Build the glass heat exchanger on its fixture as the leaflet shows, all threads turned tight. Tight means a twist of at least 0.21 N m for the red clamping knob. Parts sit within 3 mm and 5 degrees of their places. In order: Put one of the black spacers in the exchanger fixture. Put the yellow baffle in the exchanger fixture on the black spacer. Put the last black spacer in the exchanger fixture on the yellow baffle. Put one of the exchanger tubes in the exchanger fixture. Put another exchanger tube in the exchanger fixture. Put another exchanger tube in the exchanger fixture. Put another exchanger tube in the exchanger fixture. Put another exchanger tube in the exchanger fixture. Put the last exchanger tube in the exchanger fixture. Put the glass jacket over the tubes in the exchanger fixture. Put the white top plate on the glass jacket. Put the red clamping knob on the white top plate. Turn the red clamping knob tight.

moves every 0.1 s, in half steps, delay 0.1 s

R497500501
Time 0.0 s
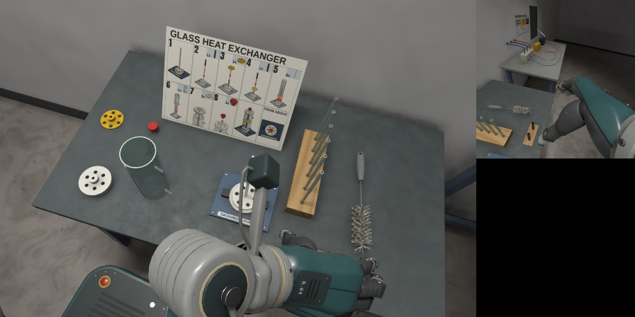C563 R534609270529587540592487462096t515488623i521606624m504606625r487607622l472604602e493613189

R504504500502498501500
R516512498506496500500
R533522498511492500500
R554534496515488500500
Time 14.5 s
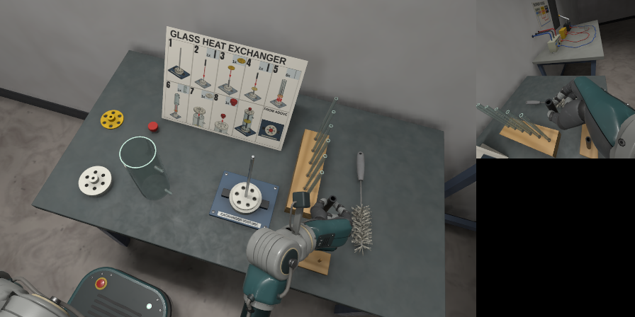C563 R552666306521562576596500474003t516534624i516560625m506545562r490543556l478542551e490670204

B454532519
B451534520
B452533520
B456530518
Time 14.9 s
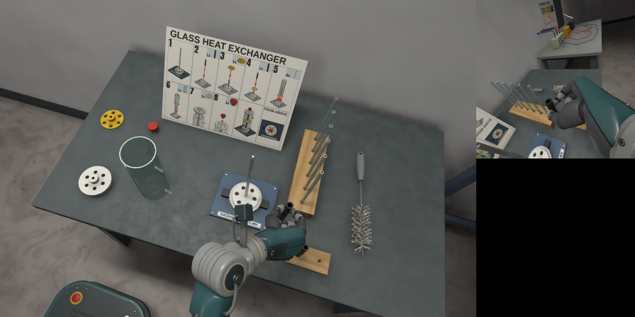C563 R526665300516562577598500479003t517534624i516560625m506545562r490543556l478542551e471670196

B463525515
B473519512
B484511507
hold
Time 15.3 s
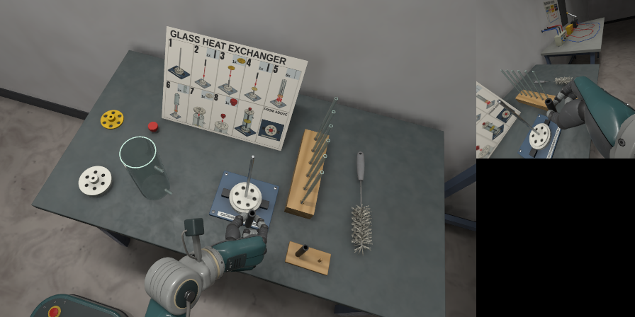C563 R511665296514562577598500483003t517534624i516560625m506545562r490543556l478542551e460670190

hold
hold
hold
hold
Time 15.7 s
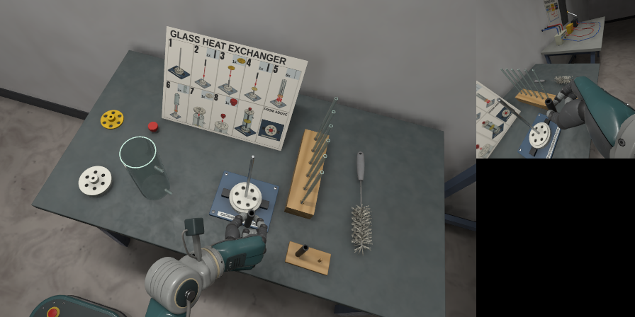C563 R512666297513562577598500483003t517534624i516560625m506545562r490543556l478542551e460670191

Rt500511496
hold
hold
R498488506500502500500
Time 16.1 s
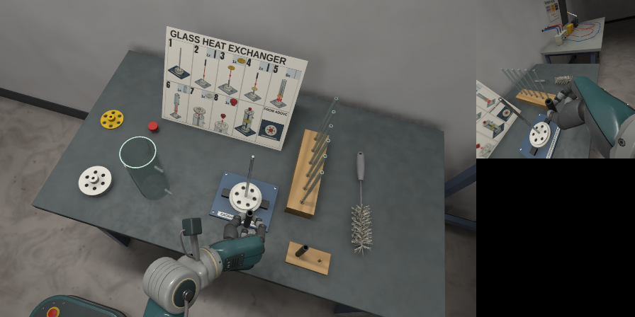C563 R512665297514562577598500483003t516534624i516560625m506545562r490543556l478542551e460670191

R495476513500506500500
R495460522500510500500
R496444531500514500500
R494430541500518500500e552434553
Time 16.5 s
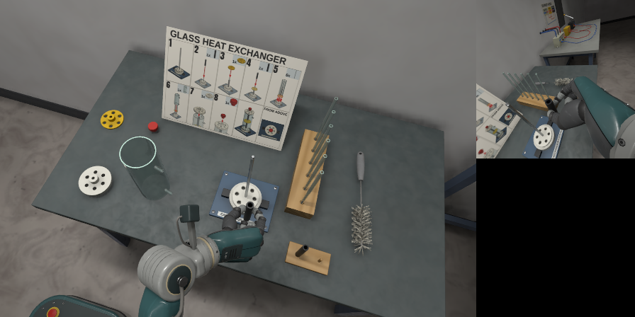C563 R512657302519562576597500476003t516534624i516560625m506545562r490543556l478542551e466664197

R492424546500520500500e556414559
R493430545500518500500e547410554
R496440537500514500500e527452556
R495444535500512500500e508504577
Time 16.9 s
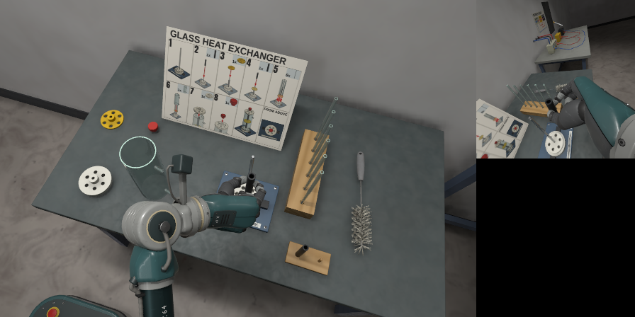C563 R511643311529562573593500463003t516535624i516560625m506545562r490543556l478542551e476648210

R492446542500510500500e498520594
R492446551501510498500
R499458551
R505474547503504499500
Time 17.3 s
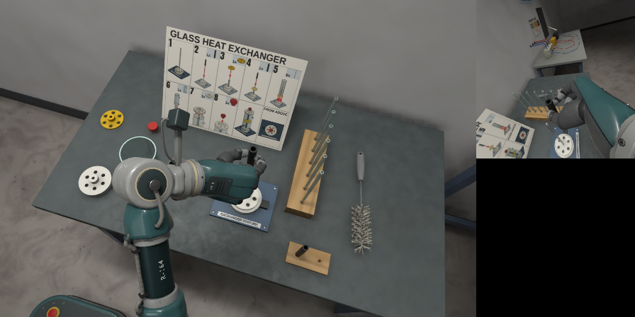C563 R511633322534563570590500457003t516535624i516560625m506545562r490543556l478542551e474651231

R510494539
R509508530
R506518517500500500500
R500520506
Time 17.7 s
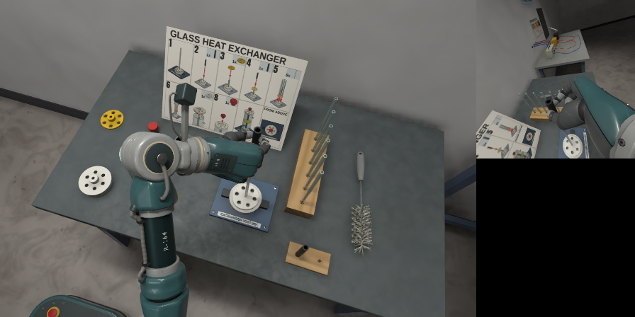C563 R513634329535562570590500456003t516535624i516560625m506545562r490543556l478542551e473652238

R497512501
hold
hold
hold
R494508498499500497500
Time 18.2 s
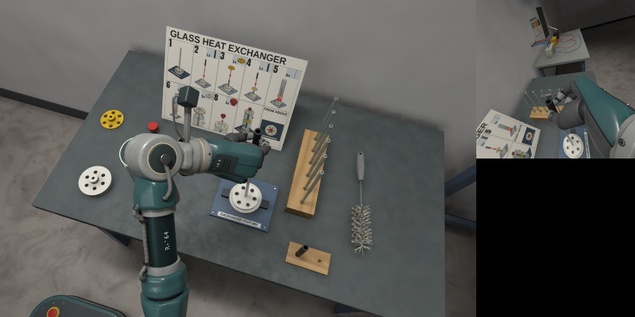C563 R513636329535562570590500456003t516535624i516560625m506545562r490543556l478542551e472653238

R492516499497500497500
R494520498e502502490
R496516498
R498508499
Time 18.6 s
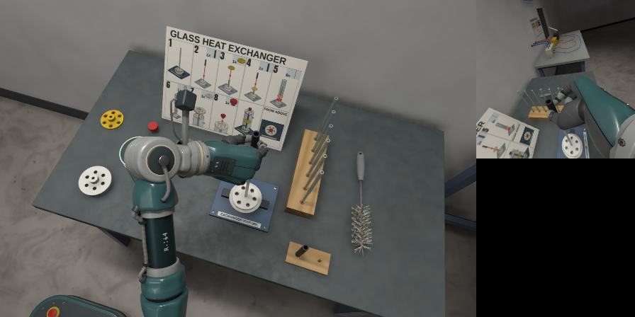C563 R512640329536563569590498456003t516535624i516560625m506545562r490543556l478542551e473654236

R496502498
hold
hold
hold
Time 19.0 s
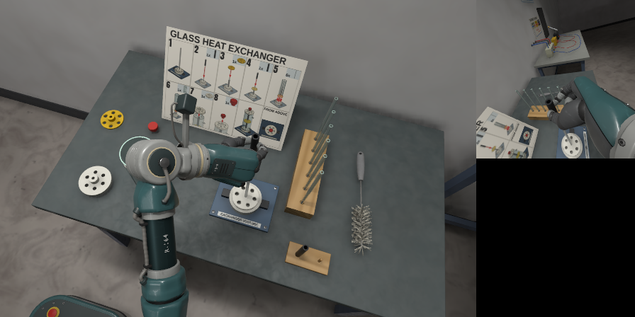C563 R512640329535563569590498456003t516535624i516560625m506545562r490543556l478542551e473654236

hold
hold
R499498497
hold
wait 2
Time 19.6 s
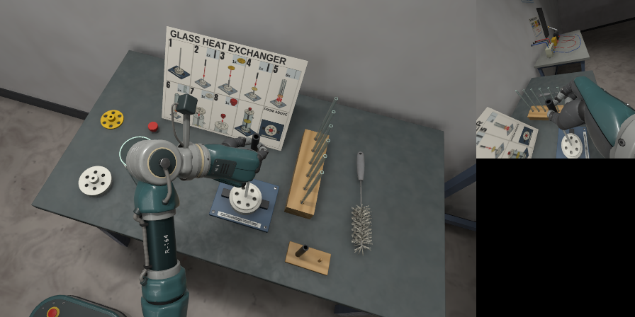C563 R513640329535563569590498456003t516535624i516560625m506545562r490543556l478542551e473654235

R496510498
R496524498
R496542498
R498560499
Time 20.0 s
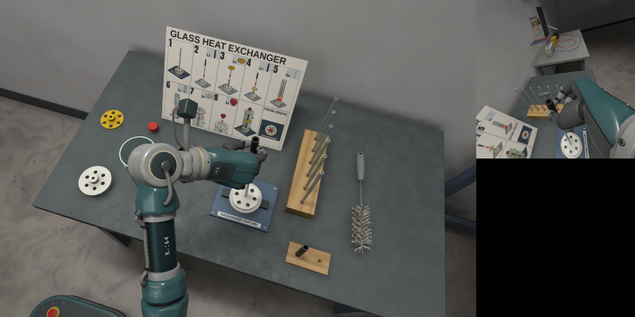C563 R513646329535563569590498456003t516535624i516560625m506545562r490543556l478542551e472656233

R498572499e493522474
R496578498e493520474
R496580498
R498580499
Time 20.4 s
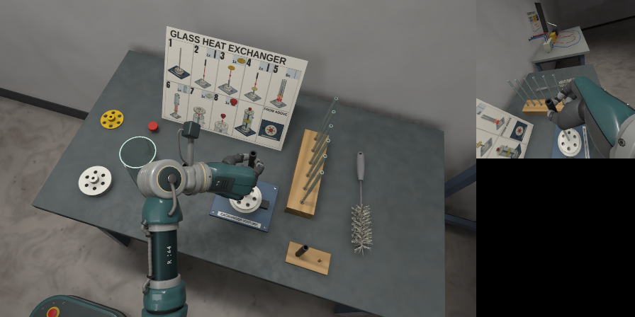C563 R513663329535563569590498456003t516535624i516560625m506545562r490543556l478542551e470661228

R498580499
R496580498
R496580498e488522487
R499578497e489518489
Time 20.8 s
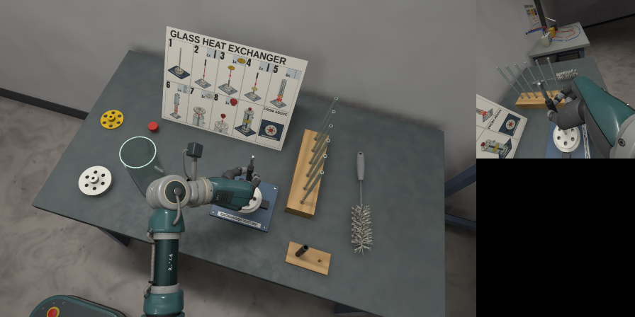C563 R513681329536563569590498456003t516535624i516560625m506545562r490543556l478542551e467667225

R499576497e488522493
R498572499
R498558499
R496542498502500501500
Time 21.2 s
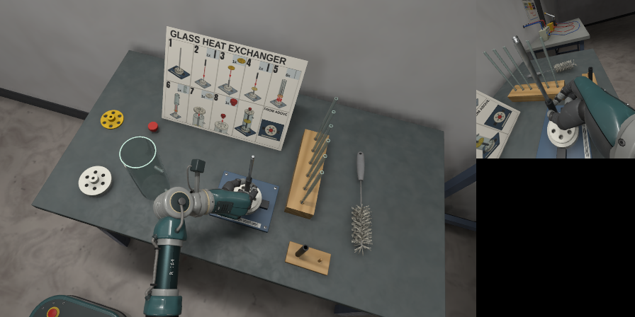C563 R513697329536563569590498456003t516535624i516560625m506545562r490543556l478542551e464672224

R496530498
R498520499500500500500
R498510499
hold
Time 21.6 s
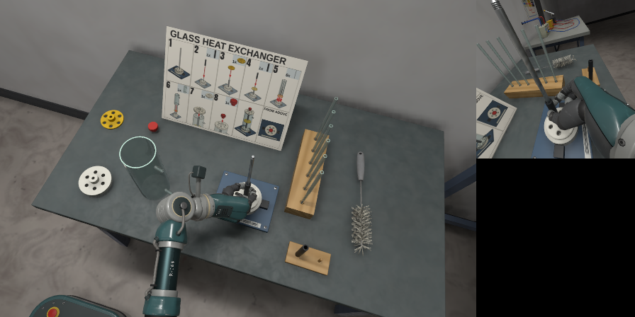C563 R513702329535562570590499456003t516535624i516560625m506545562r490543556l478542551e463674224

hold
Rt501508498i501491497
Rt500503499i500497499
Rt500499500i500501500
Rt500499500i500501500
Rt500498500i500502500
Rt500498500i500502500
Rt500494500i500506500m500500502r500499501l500499501
Rt500493500i500506500r500499502l500500503
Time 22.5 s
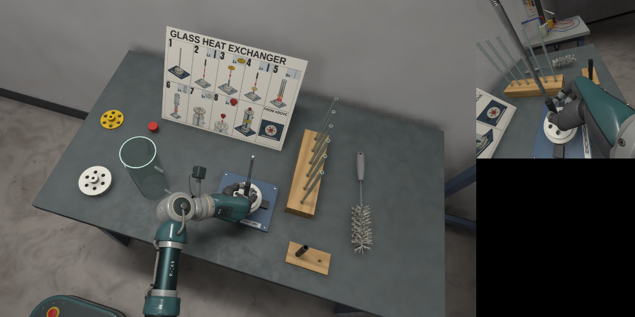C563 R513702329535563570590499456009t516531624i516564625m506545563r490543556l478542551e463674224

Rt499494500i499505500m500498507r500498506l500499504
Ri499503500m500498508r500499504l501498506
R497498497m500499508r501497504
R493496486r500498503l501500502
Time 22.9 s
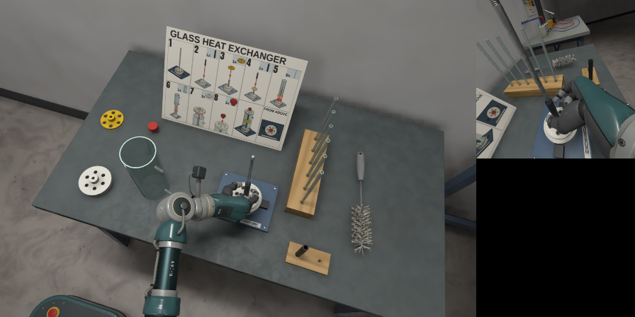C563 R513702329535563570590499456016t515525624i515570625m506543571r490540561l478540557e463674224

R485492474t500499500r500499503l500500502
R476488462m500501501e511484461
R472486456500498500500t500497500i500502500e514478454
R468480467m500500501r500501501l501499501e510482465
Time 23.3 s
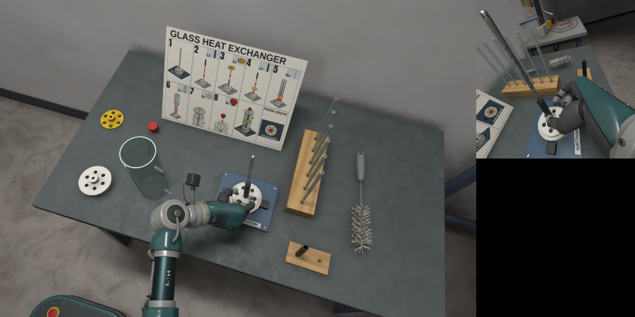C563 R509700322535562570590499456018t515524624i515570625m507544574r490539564l478540559e465671216

R462474487500496500500r500501501
R453464509497492501500r500501501
R445452525497490501500
R435442532497488501500r500500501
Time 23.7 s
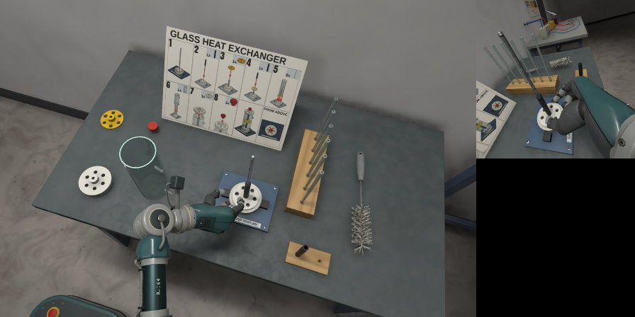C563 R499693322531563571592499461021t515522624i515572625m507543574r490540565l479539560e466670216

R429438536497486501500e504498534
R427436535497486501500e502496542
R427434535497486501500e498500547
R427434537497486501500e493502553
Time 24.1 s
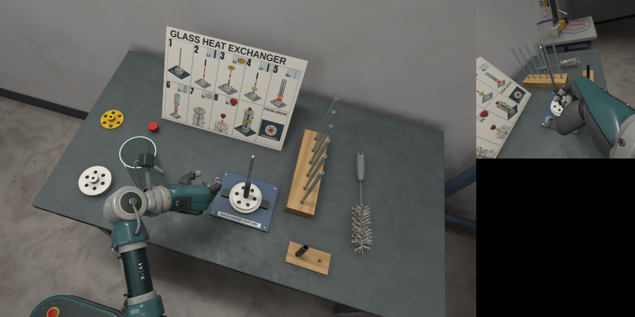C563 R483679330523565572596499470021t515522624i515572625m507543574r490540566l479539560e466670225

R427436537497486501500e491500559
R426440539497488501500e489500565
R425444541497488501500e484500571
R428454549499490502500e477500577
